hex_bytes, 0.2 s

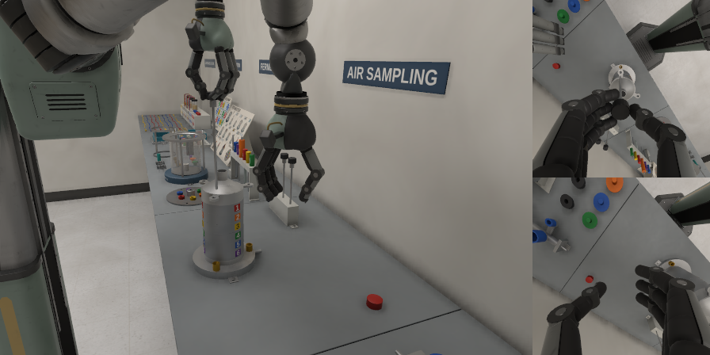R 46 232 609, 1 100 0, -91 1 42, 42, tips 0 -31 145, 23 29 147, 0 29 147, -23 28 146. L -116 68 771, -1 100 0, -94 -1 33, 22, tips 0 20 145, 23 -11 145, 0 -20 147, -23 -12 145. Base. Camera 527, 1 32 95, 100 -2 0

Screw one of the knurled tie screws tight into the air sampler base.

7F58137F3800800800AA28008008008008008008008008008008008007F380880C800800800F2A800800800800800800800800800800800800800800800
